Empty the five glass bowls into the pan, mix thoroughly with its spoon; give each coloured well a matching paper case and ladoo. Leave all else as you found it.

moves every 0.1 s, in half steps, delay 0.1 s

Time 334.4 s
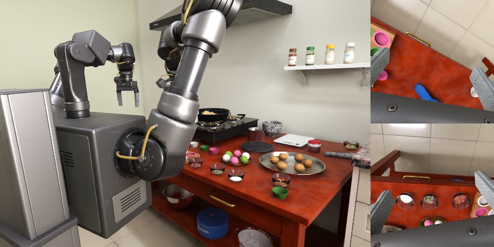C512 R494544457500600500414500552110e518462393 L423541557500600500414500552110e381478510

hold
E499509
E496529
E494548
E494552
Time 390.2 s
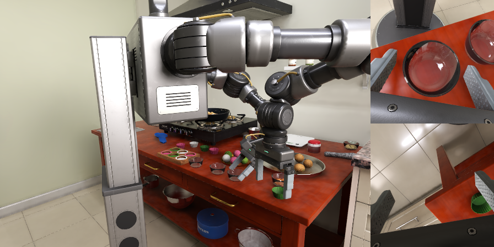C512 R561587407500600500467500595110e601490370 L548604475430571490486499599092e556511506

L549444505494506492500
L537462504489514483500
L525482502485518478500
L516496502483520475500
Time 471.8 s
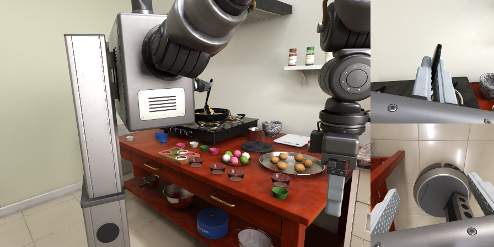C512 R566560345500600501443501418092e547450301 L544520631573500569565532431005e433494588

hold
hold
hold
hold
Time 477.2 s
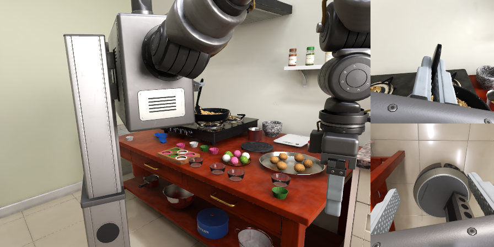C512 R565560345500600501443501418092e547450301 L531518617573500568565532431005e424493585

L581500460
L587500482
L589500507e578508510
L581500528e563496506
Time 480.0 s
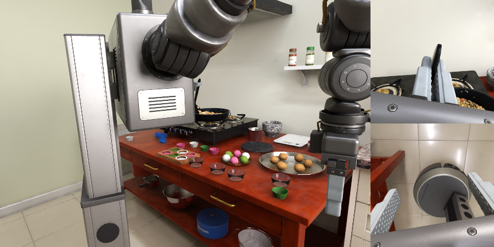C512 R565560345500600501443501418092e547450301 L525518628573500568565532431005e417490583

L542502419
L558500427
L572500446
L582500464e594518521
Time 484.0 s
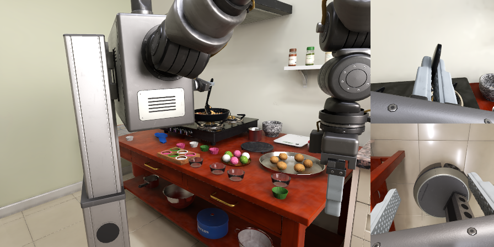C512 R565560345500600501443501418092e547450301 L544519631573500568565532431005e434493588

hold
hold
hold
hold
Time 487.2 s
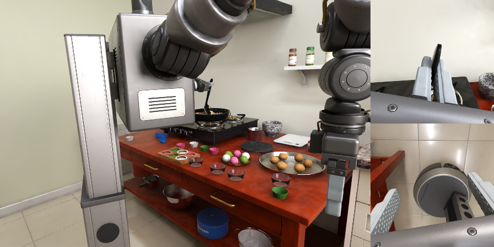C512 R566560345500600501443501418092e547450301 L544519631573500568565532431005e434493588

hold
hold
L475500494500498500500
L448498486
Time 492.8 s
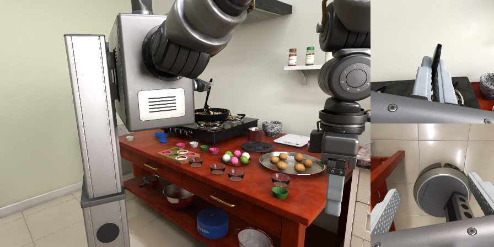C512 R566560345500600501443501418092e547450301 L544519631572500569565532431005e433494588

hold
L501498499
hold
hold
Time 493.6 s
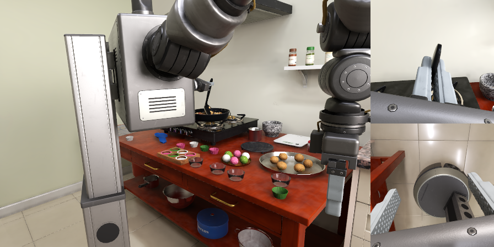C512 R566560345500600501443501418092e547450301 L544519631572500569565532431005e434494588

L489500447500502500500
L488498420e501498501
L496496411
L522494433
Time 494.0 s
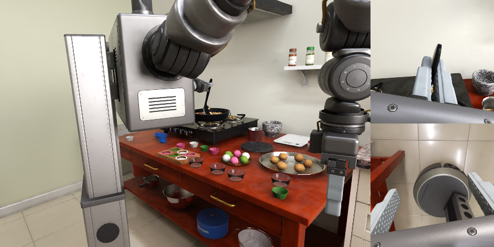C512 R565559345500600501443501418092e547450301 L542518616573500568565532431005e434494588

L551500463
L574500502
L578500534
L568500557
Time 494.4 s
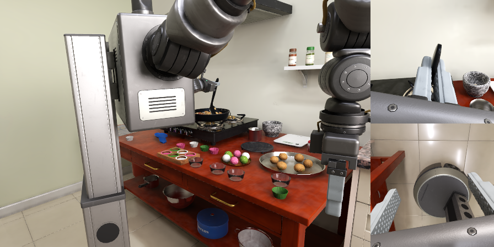C512 R566560345500600501443501418092e547450301 L555519615573500568565532431005e446496589

L554498570
L534500580
L514498588
L489500590e493486501
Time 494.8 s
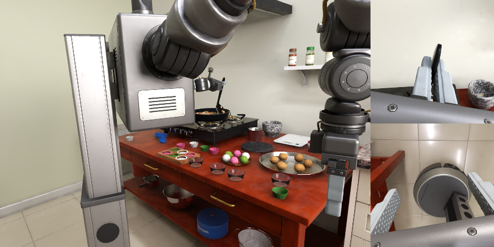C512 R566560345500600501443501418092e547450301 L563519631573500568565532431005e451495589

L465500585e476490501
L442500573e458494499
L427500560
L417498543
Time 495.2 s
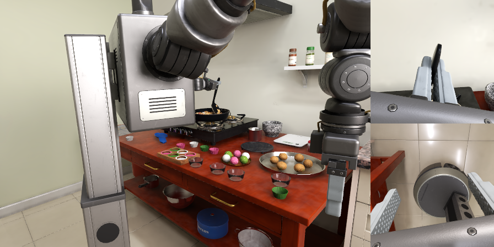C512 R566560345500600501443501418092e547450301 L553519647573500568565531431005e444493589

L411500525
L411500504
L420500485
L465502456
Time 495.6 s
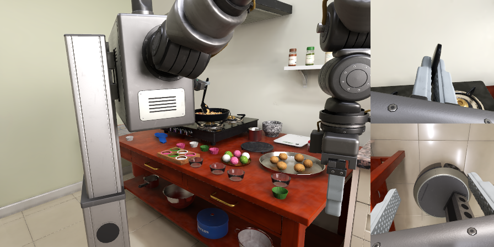C512 R566560345500600501443501418092e547450301 L535519648573500568565531431005e428492587

L519504433
L554504420
L564502416
L555500415
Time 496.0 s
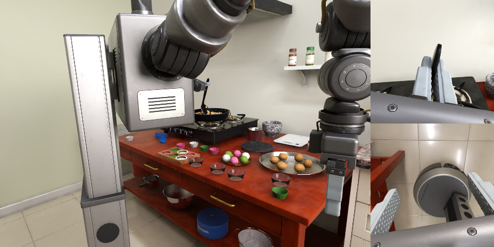C512 R566560345500600501443501418092e547450301 L542519633573500568565532431005e432493587

L547498412e553508510
L545496417499500499500e561508509
L550494431e568506508
L559498483e556506505
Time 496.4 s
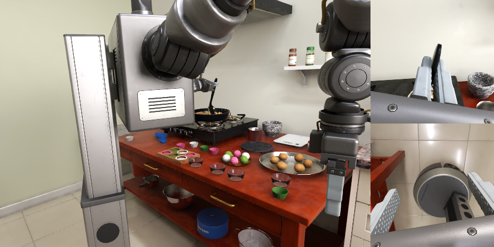C512 R565559345500600501443501418092e547450301 L552519616573500568565531431005e444495589

L562498537e544500503
L550500571e530494502
L530498584
L506500591
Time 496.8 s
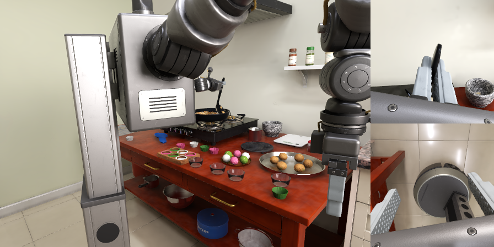C512 R566560345500600501443501418092e547450301 L563519627573500568565531431005e451494590

L484500591
L461500584
L441500572
L425500554
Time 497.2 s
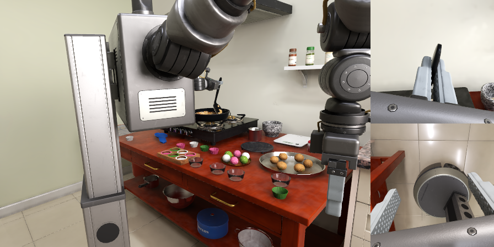C512 R566560345500600501443501418092e547450301 L556519644573500568565531431005e446494589

L417500540
L410500521
L408500501
L413500477
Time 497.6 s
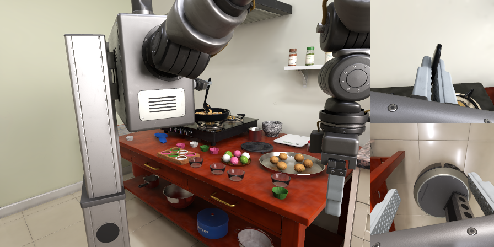C512 R566560345500600501443501418092e547450301 L538519649573500568565531431005e431493587

L425498461
L454500445
L489502436
L539504442
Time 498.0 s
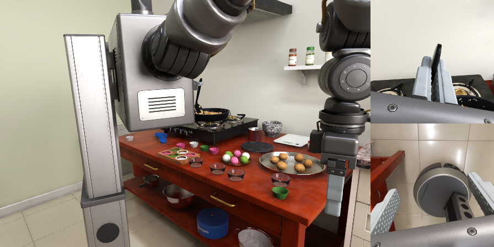C512 R565559345500600501443501418092e547450301 L528519639573500568565531431005e420491584

L574504456
L580502469
L564502478
L536500488
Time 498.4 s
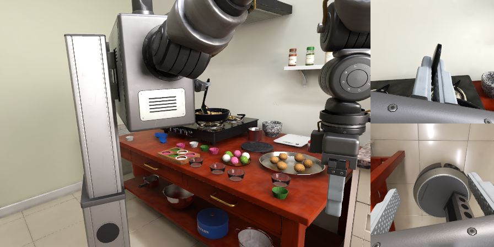C512 R566560345500600501443501418092e547450301 L542519631573500568565531431005e432494587

L511498495
hold
hold
hold
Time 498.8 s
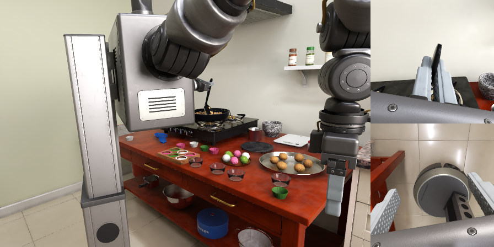C512 R565559345500600501443501418092e547450301 L544519631573500568565531431005e433494588

hold
hold
hold
hold
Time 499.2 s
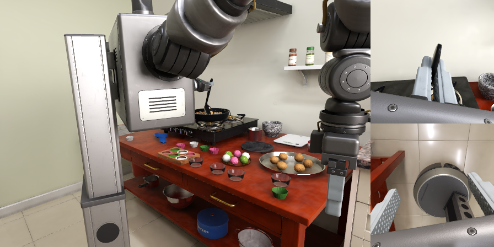C512 R566560345500600501443501418092e547450301 L544519631573500568565531431005e433494588

hold
hold
hold
hold
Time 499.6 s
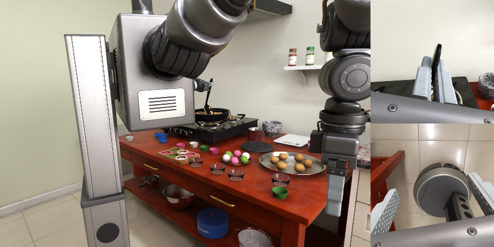C512 R566560345500600501443501418092e547450301 L544519631573500568565531431005e433494588

hold
hold
hold
hold
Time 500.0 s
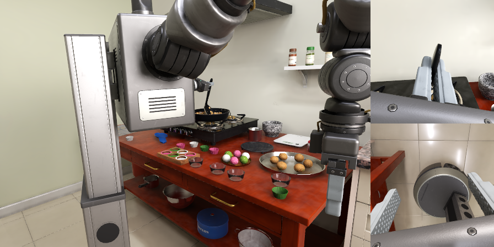C512 R566560345500600501443501418092e547450301 L544519631573500568565531431005e433494588

hold
hold
hold
hold
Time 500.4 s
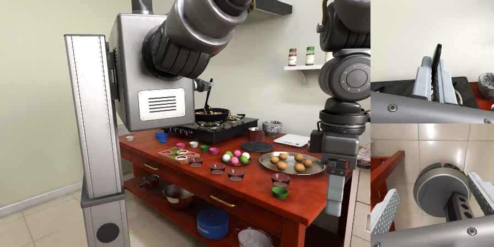C512 R566560345500600501443501418092e547450301 L544519631573500568565531431005e433494588

hold
hold
hold
hold
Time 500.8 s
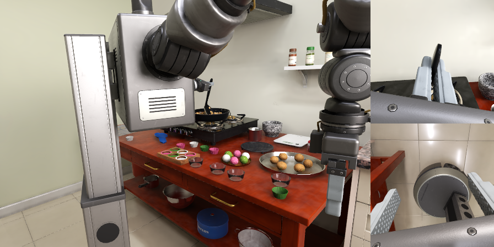C512 R566560345500600501443501418092e547450301 L544519631573500568565531431005e433494588

hold
hold
hold
hold
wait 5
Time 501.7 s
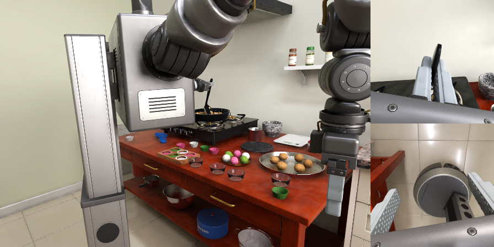C512 R566560345500600501443501418092e547450301 L544519631573500568565531431005e433494588

hold
L519498485e521494505
L541498470503500500500
L565496458
L576500459
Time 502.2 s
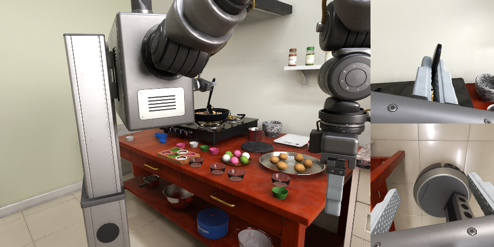C512 R565559345500600501443501418092e547450301 L551519626573499568565532431005e441494589

L571496488
L553496527
L528496562499500499500
L502500581
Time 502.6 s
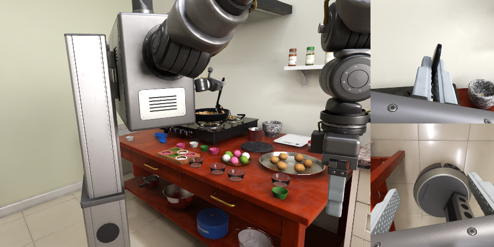C512 R566560345500600501443501418092e547450301 L563518629573499569565532431005e451495589

L476500586
L454500579
L434498564
L422498551
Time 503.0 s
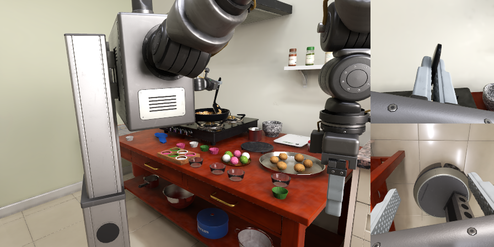C512 R566560345500600501443501418092e547450301 L555519645573499568565531431005e445494589

L414498531
L410500516
L411500496
L416500478
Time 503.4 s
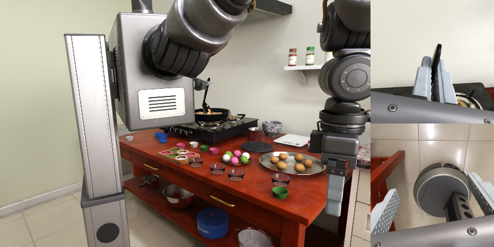C512 R566560345500600501443501418092e547450301 L537518649573499569565531431005e430492587

L429500454501500501500
L448500433e443496480
L469502420e460500483
L488502418e479504492
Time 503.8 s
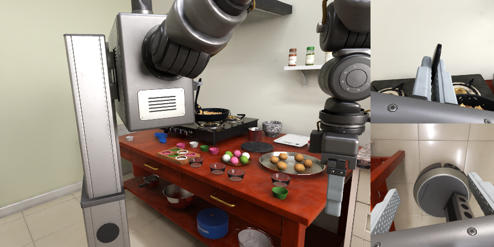C512 R565560345500600501443501418092e547450301 L525519636573499569565532431005e417491583

L529502443
L567504478
L593504503
L602504512
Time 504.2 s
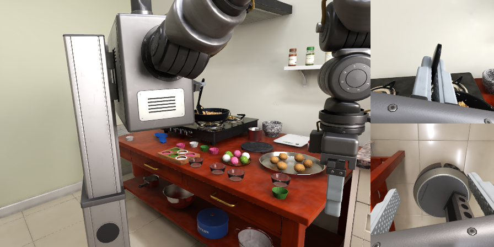C512 R565560345500600501443501418092e547450301 L536519630573499569565532431005e427493586

L602500509
L597496505e594500516
L595494504e592498510
L585492511
